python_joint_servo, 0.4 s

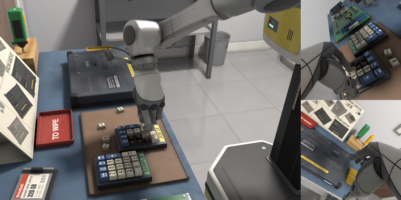R joints 92 71 -59 113 -101 87 -117, 563 -179 257, 0 0 -100, 100 0 0, 104, tips 9 -10 133, 25 112 135, 7 113 135, -11 113 131. L joints 105 48 -117 99 94 -86 157, 671 277 46, 0 -4 -100, 6 -100 4, 9, tips 17 -33 123, 18 -68 123, 7 -48 68, -11 -45 60. Torso joints 610. Camera 827 956 569, -21 -82 -54, -97 23 2
right.servo_j([1.606, 1.233, -1.034, 1.967, -1.760, 1.521, -2.041])
right.gripper.move(0.104)
right.move_thumb(0.009, -0.010, 0.133)
right.move_index(0.025, 0.112, 0.135)
right.move_middle(0.007, 0.113, 0.135)
right.move_ring(-0.011, 0.113, 0.131)
left.servo_j([1.835, 0.832, -2.046, 1.719, 1.647, -1.493, 2.747])
left.gripper.move(0.009)
left.move_thumb(0.017, -0.033, 0.123)
left.move_index(0.018, -0.068, 0.123)
left.move_middle(0.007, -0.048, 0.068)
left.move_ring(-0.011, -0.045, 0.060)
torso.move(0.610)

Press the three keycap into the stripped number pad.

left.servo_j([1.831, 0.870, -2.009, 1.746, 1.668, -1.450, 2.742])
left.gripper.move(0.007)
left.move_thumb(0.017, -0.034, 0.123)
left.move_middle(0.006, -0.047, 0.079)
left.move_ring(-0.011, -0.044, 0.070)
